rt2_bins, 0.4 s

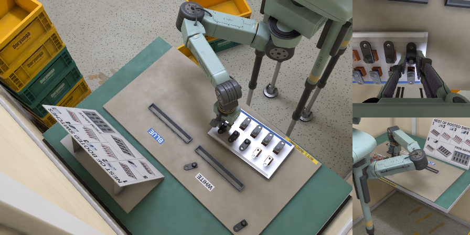R 583 27 61, 0 0 -100, 2 -100 0, 22. Base. Camera 1084 375 1376, -27 -35 -90, -68 73 -8

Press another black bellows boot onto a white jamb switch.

0 129 128 124 128 128 128 229 128 128 128
